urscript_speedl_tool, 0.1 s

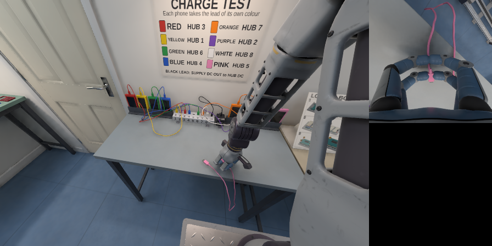R 193 548 301, -3 100 2, -85 -2 -52, 0, tips 19 -7 129, 18 4 130, -18 12 129, -18 -11 128. Base. Head 9 42. Camera 1415, 0 67 74, 100 0 0

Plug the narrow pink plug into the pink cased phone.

speedl(in_tool([-0.100, -0.222, -0.108, 0.29, -0.39, 0.34]), a=5)
rq_move(255)
set_thumb([0.000, 0.000, 0.000])
set_index([0.000, 0.000, 0.000])
set_middle([0.000, 0.000, 0.000])
set_ring([0.000, 0.000, 0.000])
set_base([0.000, 0.000, 0.00])
set_head([0.00, 0.00])
